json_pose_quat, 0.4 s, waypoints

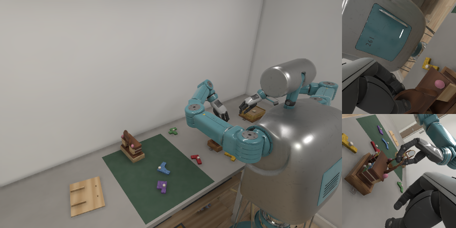R 448 -223 149, 36 12 -93, 21 96 21, 10, tips 15 29 125, 15 65 126, 7 43 74. L 444 -33 152, -7 -30 -95, 100 -1 -7, 2, tips 16 -36 124, 22 -53 125, 4 -53 125. Base. Camera -262 833 844, 70 -50 -51, -58 -82 1
{"right": {"position": [0.448, -0.223, 0.149], "rotation": [0.173, 0.122, 0.974, 0.084], "gripper": 0.010, "thumb": [0.015, 0.029, 0.125], "index": [0.015, 0.065, 0.126], "middle": [0.007, 0.043, 0.074]}, "left": {"position": [0.444, -0.033, 0.152], "rotation": [0.083, 0.698, 0.700, -0.131], "gripper": 0.002, "thumb": [0.016, -0.036, 0.124], "index": [0.022, -0.053, 0.125], "middle": [0.004, -0.053, 0.125]}, "base": [0.000, 0.000, 0.000]}

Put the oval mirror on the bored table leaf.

{"right": {"position": [0.448, -0.223, 0.150], "index": [0.015, 0.064, 0.126]}, "left": {"gripper": 0.009, "thumb": [0.015, -0.032, 0.124], "index": [0.022, -0.056, 0.125], "middle": [0.004, -0.056, 0.126]}}
